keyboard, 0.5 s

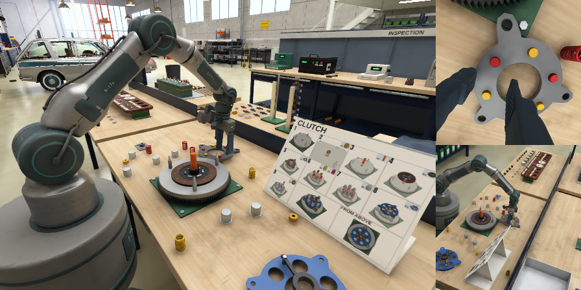R 5 450 943, -9 100 3, -69 -8 72, 51. Base. Camera 494, 0 42 91, 100 1 0

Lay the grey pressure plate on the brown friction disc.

> a29 f8 w30 x13
